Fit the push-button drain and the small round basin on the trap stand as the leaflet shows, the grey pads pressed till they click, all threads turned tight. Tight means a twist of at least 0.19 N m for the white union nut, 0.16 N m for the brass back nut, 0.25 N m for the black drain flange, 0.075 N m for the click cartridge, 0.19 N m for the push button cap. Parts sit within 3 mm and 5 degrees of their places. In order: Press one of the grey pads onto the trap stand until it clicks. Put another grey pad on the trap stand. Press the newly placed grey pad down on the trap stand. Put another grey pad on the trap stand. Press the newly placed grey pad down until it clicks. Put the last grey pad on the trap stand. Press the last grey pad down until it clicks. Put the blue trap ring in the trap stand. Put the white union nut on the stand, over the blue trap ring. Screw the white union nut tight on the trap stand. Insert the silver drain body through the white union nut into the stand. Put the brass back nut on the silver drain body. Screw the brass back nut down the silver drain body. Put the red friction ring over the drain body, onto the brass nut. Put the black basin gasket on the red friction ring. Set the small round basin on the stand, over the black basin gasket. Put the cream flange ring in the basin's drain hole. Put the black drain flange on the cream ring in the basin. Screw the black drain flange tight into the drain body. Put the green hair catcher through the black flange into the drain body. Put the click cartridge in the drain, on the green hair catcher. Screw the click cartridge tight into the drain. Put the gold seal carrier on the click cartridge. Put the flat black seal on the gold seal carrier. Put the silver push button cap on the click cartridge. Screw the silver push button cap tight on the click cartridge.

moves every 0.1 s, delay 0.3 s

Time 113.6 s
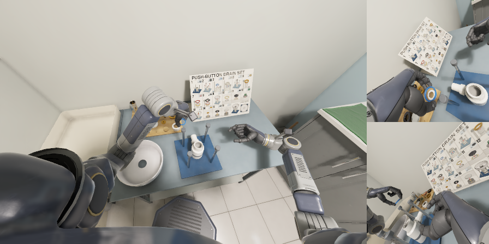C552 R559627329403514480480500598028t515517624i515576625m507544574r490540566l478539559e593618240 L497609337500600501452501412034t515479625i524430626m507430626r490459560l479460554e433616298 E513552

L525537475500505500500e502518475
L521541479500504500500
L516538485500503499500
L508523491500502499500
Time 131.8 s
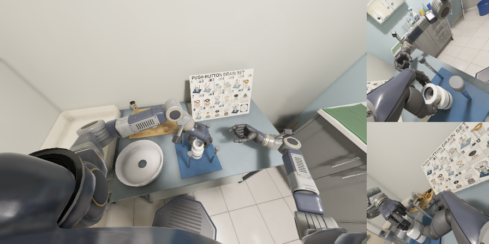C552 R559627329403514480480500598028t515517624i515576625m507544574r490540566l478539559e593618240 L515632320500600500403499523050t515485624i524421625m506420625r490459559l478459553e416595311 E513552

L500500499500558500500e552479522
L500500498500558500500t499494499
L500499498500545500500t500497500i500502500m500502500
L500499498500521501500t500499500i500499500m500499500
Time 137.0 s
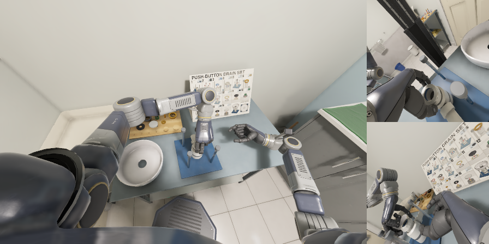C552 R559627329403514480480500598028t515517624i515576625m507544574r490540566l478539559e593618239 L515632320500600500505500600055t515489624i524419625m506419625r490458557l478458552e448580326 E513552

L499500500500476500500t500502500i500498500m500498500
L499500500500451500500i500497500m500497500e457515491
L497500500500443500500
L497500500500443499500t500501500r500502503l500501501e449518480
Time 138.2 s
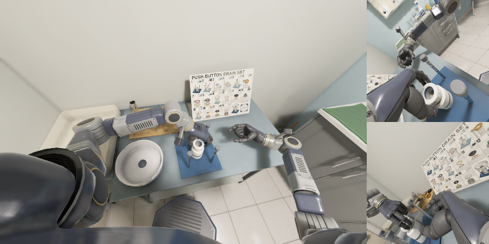C552 R559627329403514480480500598028t515517624i515576625m507544574r490540566l478539559e593618240 L515633321500600500400500495061t515491624i524415625m506415625r490460564l478461556e414592311 E513552

L500500499500447500500t500498500i500502500m500502500l501500503
L500500500500444501500t501495500i500503500e552523501
L500500500500444501500t500499500i500502500
L499500498501462501500t500496500i500505500m500505500
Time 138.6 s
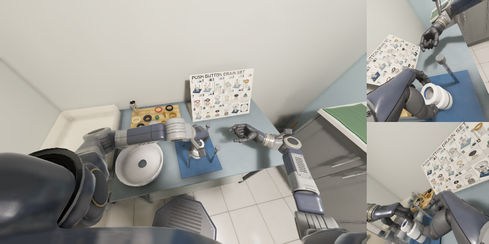C552 R559627329403514480480500598028t515517624i515576625m507544574r490540566l478539559e594618240 L516632320501600499429500430061t515491624i524415625m506415625r490460566l478461558e419602307 E513552

L498501498500485502500t500491499m500505499r500500499l500500499
L498500499t502476496i499512499m500511498r500500497l500500498
L498500499500500501500t502469493i498515498m499515497l500500497
Lt501479497i499510499m499510498r500500497
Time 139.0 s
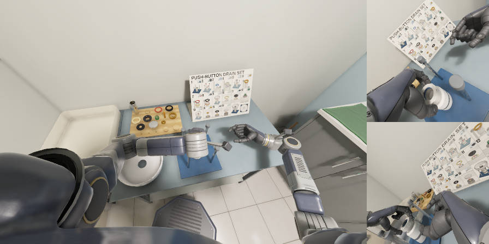C552 R559627329403514480480500598028t515517624i515576625m507544574r490540566l478539559e593618240 L515633321501600500486500401053t515488624i524419625m506419625r490460566l479461560e438611306 E513552

L498500499500502500500t501486498i499506499m500507499r500500497l501500498
L498500500500520500500t500490499i499504499m500504499l501499498e478493502
L498500500500542500500t499494499i499502499m500503499r499500497l501499498
L498500500500554500500t499496500i500501500m500501500l500500498e445480500
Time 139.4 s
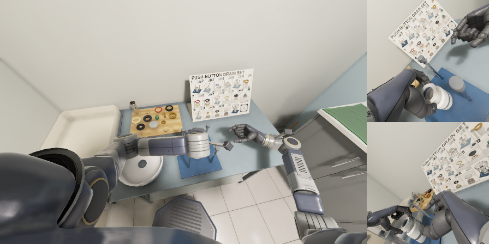C552 R559627329403514480480500598028t515517624i515576625m507544574r490540566l478539559e593618240 L516633321500600500486500401049t515484624i524421625m506420625r491460563l479461557e440611307 E513552

L498500500500557500500t498496500r500500497l500500498
L498500500500554500500t498494499i500503500m501503499r500499498l500500498
L499499500500549499500t498492499i500504500m501504499r500499498
L499499500500547499500i499505500l500499498
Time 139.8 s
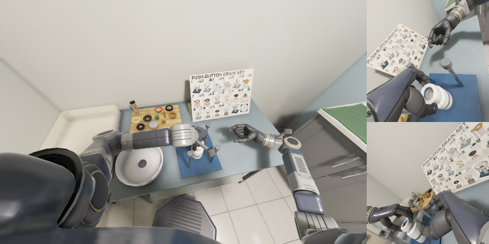C552 R559627329403514480480500598028t515517624i515576625m507544574r490540566l478539559e593618240 L516633321499600500430499428050t516485624i524420625m506420625r490460560l479460554e425605307 E513552

L499499500500546499500t499490499i499507500m500507500r500499498
L500499500499546499500m500507499
L500499500499549499500t499491499m500506499r500499499l500499499
L499499500500553499500t498494499i500504499m500504499r499498499
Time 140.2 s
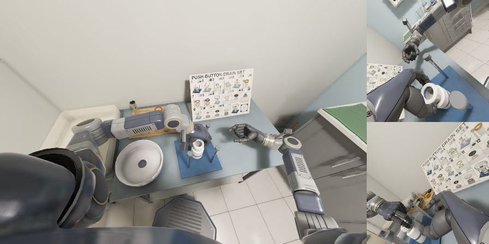C552 R559627329403514480480500598028t515517624i515576625m507544574r490540566l478539559e593618240 L515633321499600500400499495050t515484624i524420625m507420625r490459557l479459552e413593311 E513552

L500499500500556500500t498495499r499499500e543487522
L500499500500557500500t498496500i500503500m500503500r500500501l500501501
L500499500500558500500t499495500i499504500m500504500r500501502l501501502e554481519
L500499500500557500500
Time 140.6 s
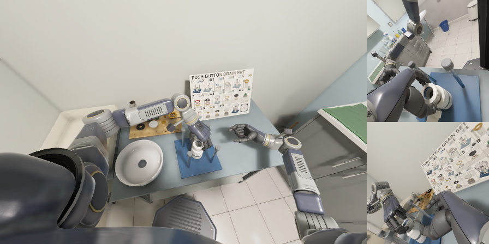C552 R559627329403514480480500598028t515517624i515576625m507544574r490540566l478539559e593618240 L515633321500600501424500565049t515484624i524420625m506420625r490457556l478458551e422588318 E513552

L500498499500540500500t500497500i500502500m500502500r500499500l500499500
L500498499499517500500t500501500i501500500m500500499r500499499
Lt500502500i500498500m500498500l500500499
L499499499500501500500t499503500i500497500m500497500r500500499l500500499
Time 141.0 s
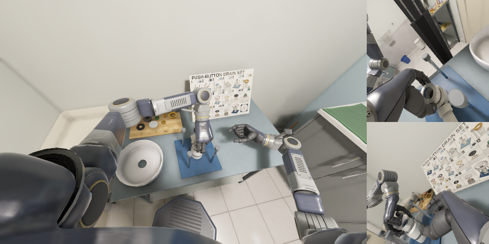C552 R559627329403514480480500598028t515517624i515576625m507544574r490540566l478539559e593618240 L515633321501600500497500600050t515485625i524420626m506420626r490458558l479459552e444581325 E513552

Lm500498500
Li500499500r500501501l500501501
L499500499500483500500t500504500i500498500m500498500r500500503l500500503e486503499
L499500499501459500500r500501504l500501504
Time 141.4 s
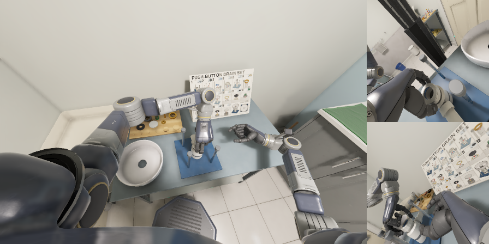C552 R559627329403514480480500598028t515517624i515576625m507544574r490540566l478539559e593618239 L516633321501600500505500600055t515487625i524418626m506417626r490457557l478458551e448580326 E513552

L498500499500446500500l501503504e450516488
L497499499500443500500r500503504l501502504
L498500499500443500500r500502504l501501504e451514479
L499500499500444499500
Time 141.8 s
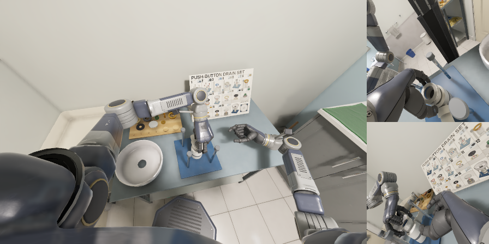C552 R559627329403514480480500598028t515517624i515576625m507544574r490540566l478539559e593618239 L515633321500600501465499594060t515491625i524416626m506415626r490458560l478459554e440582325 E513552

L500499498500448499500r500500502
L500499498500452499500r500500502l500500501e479518479
L500499498500454499500
L500499499500454500500r500499501e498522485
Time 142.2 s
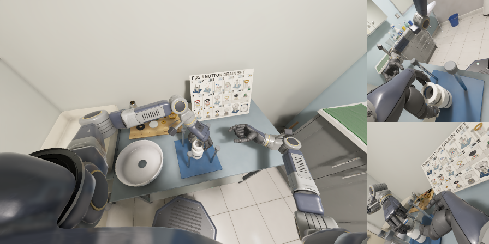C552 R559627329403514480480500598028t515517624i515576625m507544574r490540566l478539559e593618239 L515633321499600500406499535061t515491625i524416626m506415626r490460564l479461559e420588316 E513552

L500500499500454500500
L500500499500451500500
L500500499500447501500m500501500
L500500499500444501500t500498500i499501500m500502500e550524502
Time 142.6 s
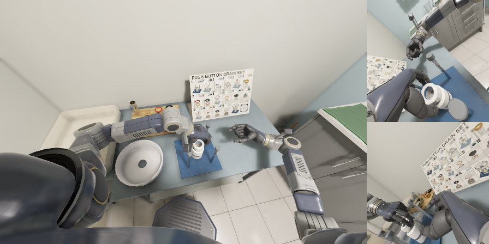C552 R559627329403514480480500598028t515517624i515576625m507544574r490540566l478539559e593618240 L515633321500600500406500466061t515491625i524416626m506415626r490460566l478461559e414596309 E513552

L500500499500442501500t501487499i499507500m500507499r500500498l501500498
L499500499501457501500t500496500i500504500m500505500r500500501l501500500
L499501498501481501500t500501500i500504500m500504500r500500501
Lt501494499m500503499r500500501
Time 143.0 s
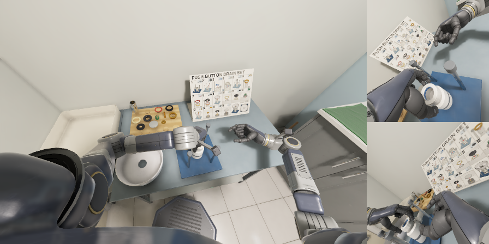C552 R559627329403514480480500598028t515517624i515576625m507544574r490540566l478539559e593618240 L516633321501600499459500409059t515491625i524416626m506417626r490460566l478461559e428608306 E513552

Lt501483498i499506499m500507498r500500497l500500498
L498500499500500501500t502474495i499511498m500511497
Lt501479497i499509499m500510498r500500497l501500497
L498500500500515501500t500481497i499509499r500500497l501499497e483494502
